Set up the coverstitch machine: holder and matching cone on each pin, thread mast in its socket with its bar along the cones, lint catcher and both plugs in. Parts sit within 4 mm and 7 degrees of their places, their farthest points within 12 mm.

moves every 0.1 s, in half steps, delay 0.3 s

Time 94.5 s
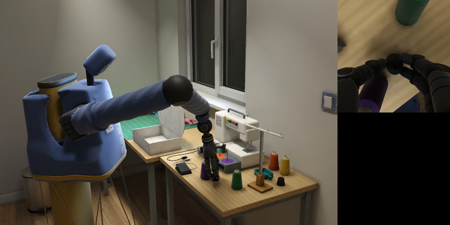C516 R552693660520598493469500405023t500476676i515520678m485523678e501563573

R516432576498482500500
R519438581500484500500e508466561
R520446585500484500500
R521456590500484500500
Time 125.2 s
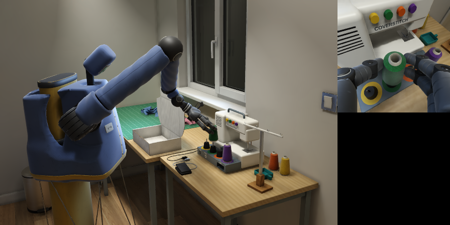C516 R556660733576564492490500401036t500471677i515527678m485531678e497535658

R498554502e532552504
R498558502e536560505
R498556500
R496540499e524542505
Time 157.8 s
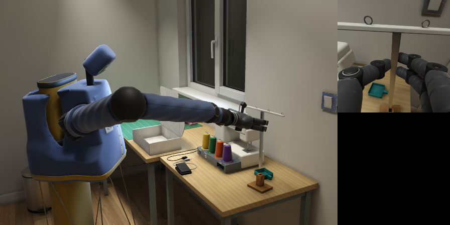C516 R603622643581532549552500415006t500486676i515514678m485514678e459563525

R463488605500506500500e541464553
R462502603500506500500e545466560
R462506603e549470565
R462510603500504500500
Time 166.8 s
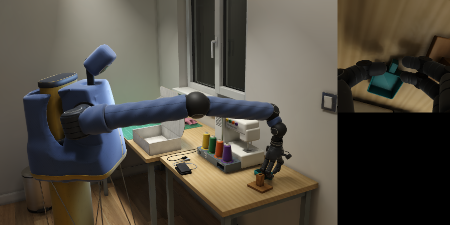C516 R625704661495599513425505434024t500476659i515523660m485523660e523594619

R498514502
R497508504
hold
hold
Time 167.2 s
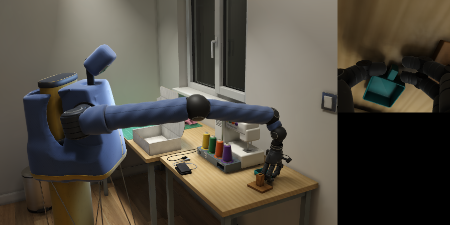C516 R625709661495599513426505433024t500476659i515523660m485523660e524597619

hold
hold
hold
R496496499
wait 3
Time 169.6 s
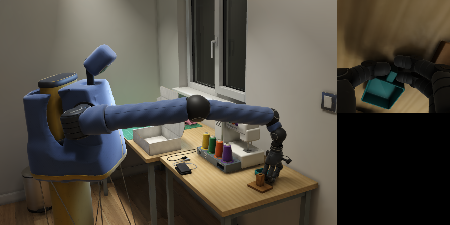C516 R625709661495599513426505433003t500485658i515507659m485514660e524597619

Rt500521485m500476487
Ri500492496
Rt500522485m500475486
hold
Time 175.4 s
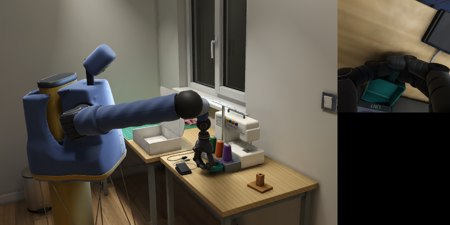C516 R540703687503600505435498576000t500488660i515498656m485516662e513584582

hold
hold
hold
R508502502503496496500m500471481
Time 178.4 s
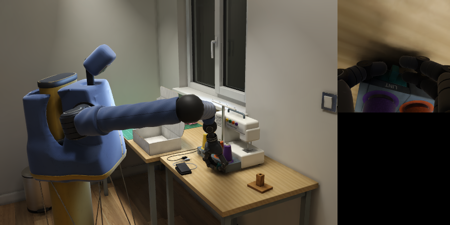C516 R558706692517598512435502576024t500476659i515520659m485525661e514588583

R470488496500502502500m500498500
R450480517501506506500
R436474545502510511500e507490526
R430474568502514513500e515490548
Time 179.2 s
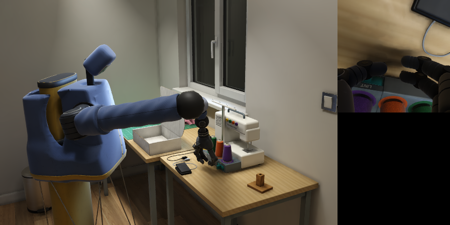C516 R541700703510599512443496582022t500477659i515522660m485522660e516585591

R431510584502514513500
R433518581502514513500
R438520576504512513500e516532556
R454518556502510509500e510524541
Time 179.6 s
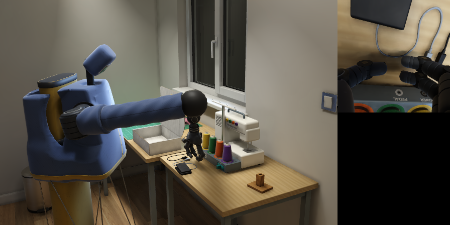C516 R526701721502599512452490587022t500477659i515522660m485522660e520589606

R471510535501506504500e507522528
R487504516e504518511
R495500505502500502500e500506500
Re499502494
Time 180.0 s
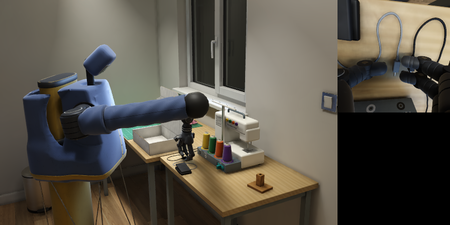C516 R516705733496599513460486591022t500477659i515522660m485522660e523594617

R500498502500500500500
R500498502
R498506500
R500512498500496500500
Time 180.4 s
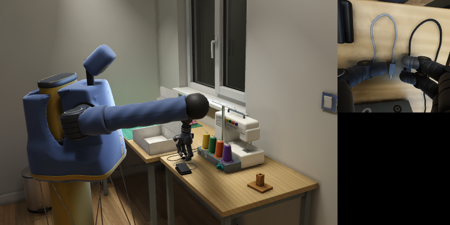C516 R515705734495599514460485591022t500477659i515522660m485522660e523594617

R501518494
R502520490498496500500
R502518490
R502512492
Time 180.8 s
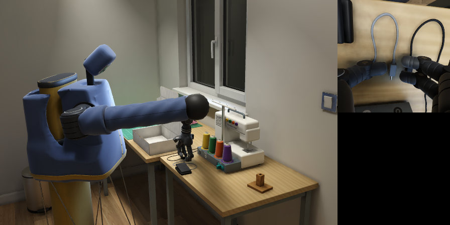C516 R515707733495599514459486590022t500477659i515522660m485522660e523596616

hold
hold
hold
Rt500502501i500495500m500495500
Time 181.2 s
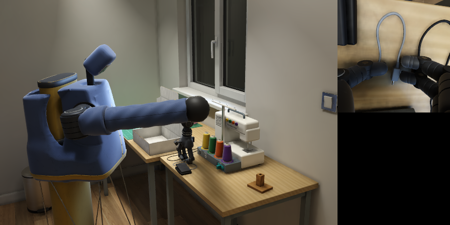C516 R516710731495599513458486589021t500478658i515522660m485522660e523598616

Rt500503501
Rt500503501i500494500m500495500
Rt500504501i500494500m500495500
Rt500503500i500494500m500495500
Rt500504500i500494500m500495500
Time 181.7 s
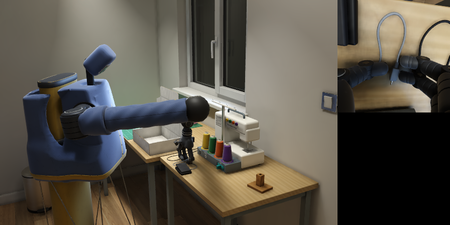C516 R516710731495599513457487590015t500480658i515518660m485518660e523597616

Rt500504500i500494500m500498500
Rt500499499i500494499m500500499
Rt500499499i500494499m500500499
Ri500493499
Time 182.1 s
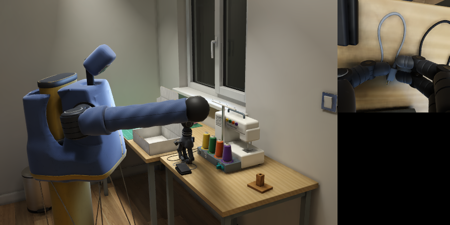C516 R516710731495599513458487590008t500483659i515512661m485514661e523597616

Rt500501500i500497499
Rt500507498i500495497m500495498
Rt500513494i500491494m500490495
Rt500517491i500487491m500486493
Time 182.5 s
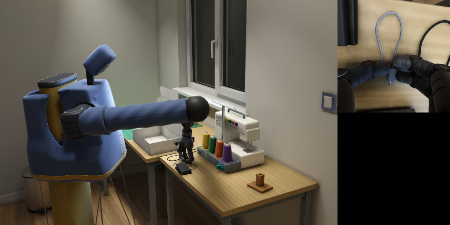C516 R516710731495599513458486590006t500482658i515507661m485514660e523597616

Rt500517490
Ri500486491m500486493
hold
hold
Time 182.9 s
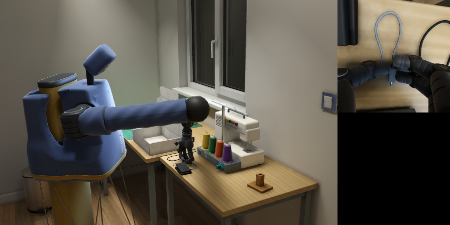C516 R516710731495599513458486590004t500483659i515507661m485513660e523597616

R500488502t500517490
R504478501
R527472497496500499500
R552472494494500501500e493446517
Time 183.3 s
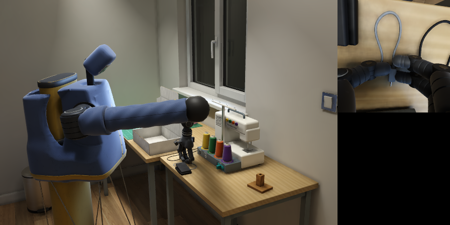C516 R516710731495599513458486590004t500483659i515507661m485513660e523597615

R571480491492502500500e491432527
R575490490492502500500e494454529
R558496493494500501500
R536498495496500499500
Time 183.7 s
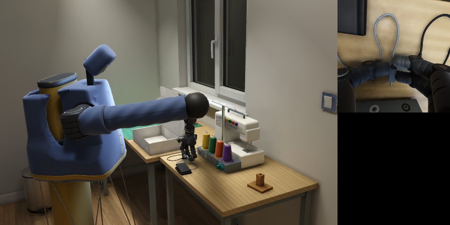C516 R524705729495599510458489590004t500483659i515507661m485513660e522587618

R515498499
hold
hold
R500498502
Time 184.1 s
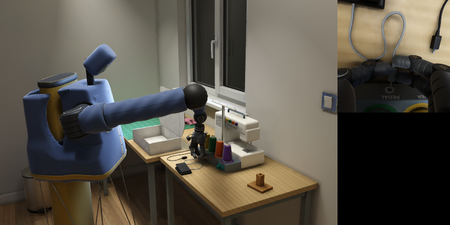C516 R535704728494600506458492591004t500483659i515507661m485513660e522585621

hold
hold
hold
R498500502
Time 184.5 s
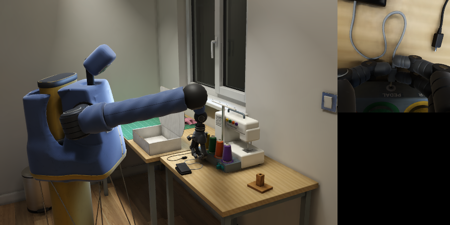C516 R535704728495600506458493591004t500483659i515507661m485513660e522584621

hold
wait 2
R502498502497494504500
R506498503495488507500
R507498503495490505500
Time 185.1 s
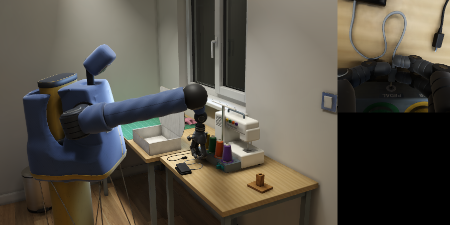C516 R535705728495600506458493591004t500483659i515507661m485513660e522585621

R507498503
R506498503
R506498503
hold
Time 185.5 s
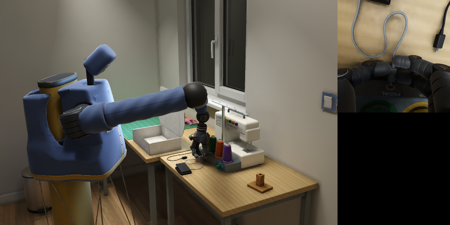C516 R537705728491600503453494588004t500483659i515507661m485513660e522584625

hold
hold
R506500503
R509500506
R511498506
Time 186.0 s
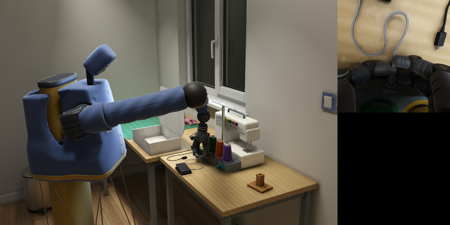C516 R537705729491600503453494588004t500484659i515507661m485513660e522584626

R511498506502500500500
R513498507
R513500507
R509500506
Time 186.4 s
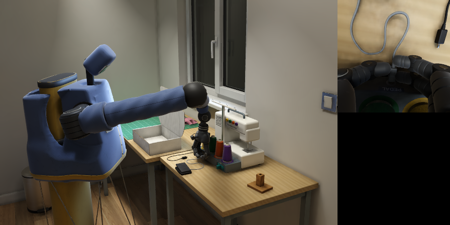C516 R539705729491600503453493588004t500484659i515507661m485513660e522584626

hold
hold
R504500503
R500500502
R498500500
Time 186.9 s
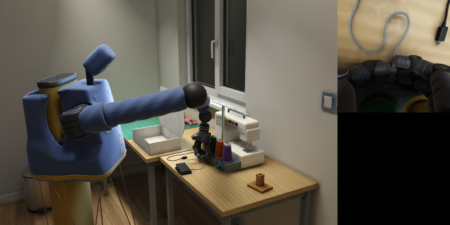C516 R539705730491600504453493588004t500484659i515507661m485513660e522585626

hold
hold
R498498502
hold
hold
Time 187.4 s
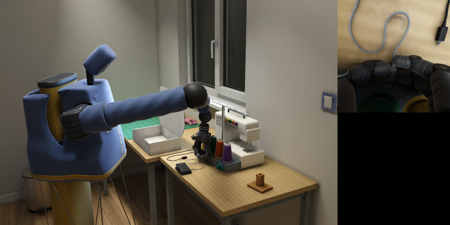C516 R539705730491600504453493588004t500484659i515507661m485513660e522585626

hold
Rt500516490i500487491m500487493
Rt500509494i500495495m500493496
Rt500500498i500507498m500502499
Rt500495500i500512499m500507500
Rt500494501i500513500
Rt500494501i500509501m500506501
Rt500498500i500503500m500502500
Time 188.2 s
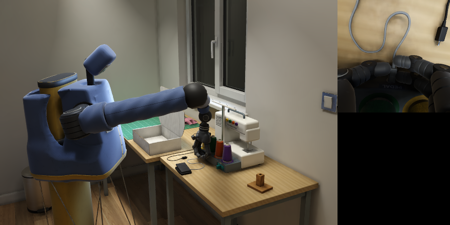C516 R539705730491600504453493588007t500483658i515510660m485515660e522585626

hold
Rt500501500
hold
hold
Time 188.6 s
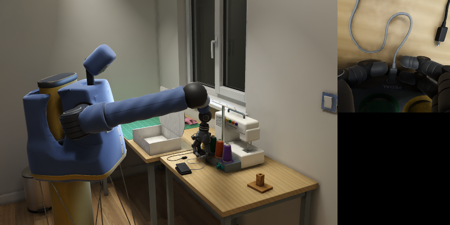C516 R539705730491600504453493588020t500478659i515520660m485521660e522585626

R492490498t500499500i500501500m500501500
R482480499
R460468508498500498500
R439466523499498494500i500501500
R420480535497498493500
R414500542497498493500e499494545
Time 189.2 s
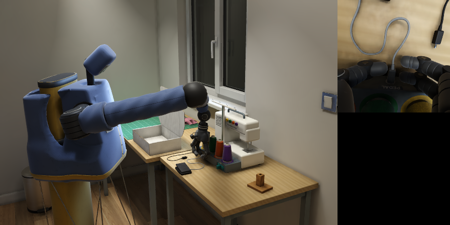C516 R535701730492600503453493588021t500477659i515521660m485521660e521582625

R420520543497498493500
R432532538497498493500
R450530525
R469520514498498498500
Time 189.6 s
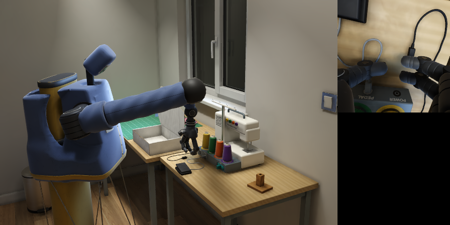C516 R519701738498600502451497587021t500477659i515522660m485521660e521580633

R486508508
R493502503500500500500
hold
R498498500
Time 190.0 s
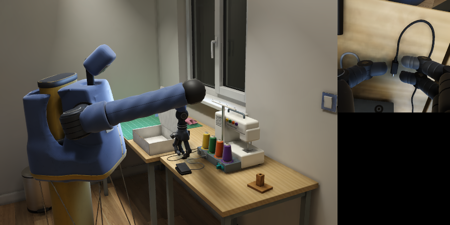C516 R511706741500600500450500587022t500477659i515522660m485521660e522583640

hold
hold
R498508502
R498520502
R500524502
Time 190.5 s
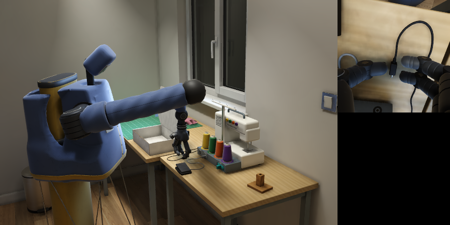C516 R511706741500600500451499587022t500477659i515522660m485521660e522583639

R500520502
R498512502
R498504500
hold
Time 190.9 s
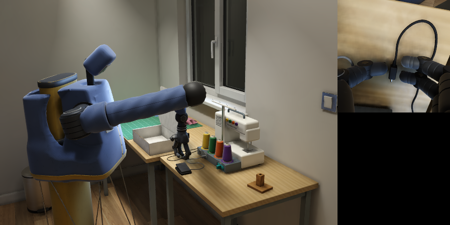C516 R511710741500600500451500587022t500477659i515522660m485521660e522587640

R498498500498500500500
hold
hold
Rt500504500i500496500m500496500
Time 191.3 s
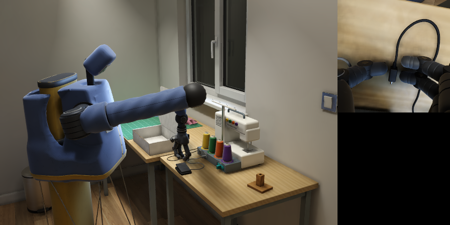C516 R511711741500600500451500587022t500477659i515522660m485521660e522587641

Rt500505500i500495500m500495500
Rt500505500i500495500m500495500
Rt500504500i500495500m500495500
Rt500503500i500495500m500495500
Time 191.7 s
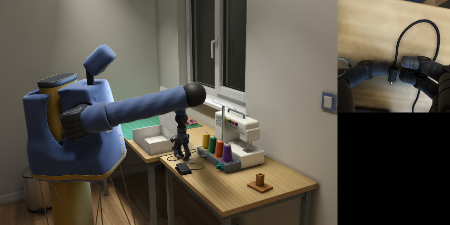C516 R511711741500600500451500587016t500480659i515519660m485519660e522587641

Rt500503500i500495500m500495500
Rt500498500i500495500m500501500
Ri500494500
Ri500494499
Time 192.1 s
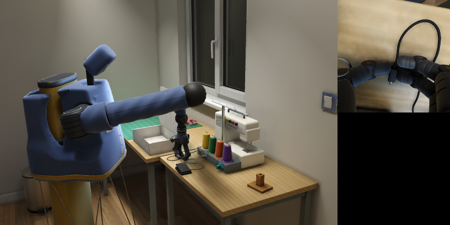C516 R511711741500600500451500587008t500483659i515514660m485515661e522587641

Ri500494499
Ri500494499
Ri500494500
Rt500502499i500499499m500499499
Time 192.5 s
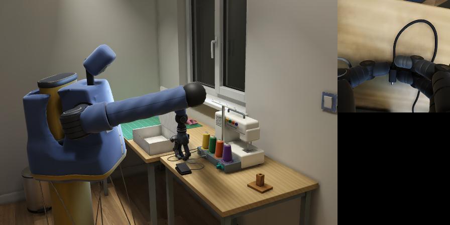C516 R511711741500600500451500587009t500481659i515509661m485516660e522587641

Rt500508496i500495496m500494497
Rt500514493i500491494m500489495
Rt500517490i500487492m500486493
Rt500516491
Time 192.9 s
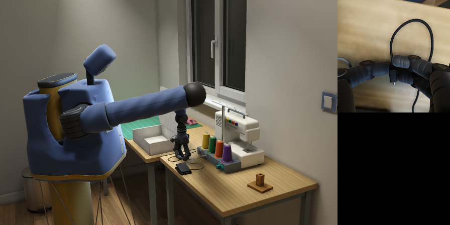C516 R511711741500600500451500587007t500481659i515507660m485516660e522587641

Rt500516491
Rm500486493
Ri500487492
hold
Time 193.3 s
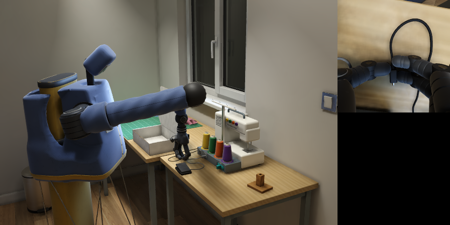C516 R511711741500600500451500587005t500483658i515506660m485515660e522587641

R500496502
R500486502
R504478501502502500500
R524472503504504503500e500490482
R549474508505508505500e500492482
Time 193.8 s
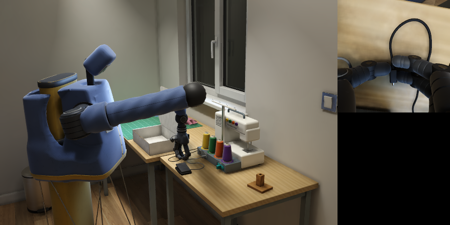C516 R511710741500600500451500587004t500483658i515506660m485515660e522586641

R565484511505510507500
R569494511505508507500
R553496508503506505500
R534498505504504501500
